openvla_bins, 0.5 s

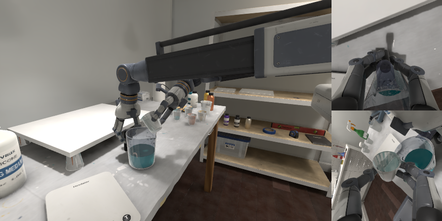R -36 34 556, -57 68 -45, -15 45 88, 38, tips 0 -27 146, 12 30 146, -12 27 146. L -147 102 657, -12 91 40, 77 -17 62, 8, tips 0 13 145, 12 -13 146, -12 -13 146. Camera 353, 1 -96 -28

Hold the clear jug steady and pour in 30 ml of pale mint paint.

134 129 131 180 115 174 48 128 128 128 128 128 128 128 128 128 128 128 128 128 128 128 0 128 128 128 128 128 128 128 128 128
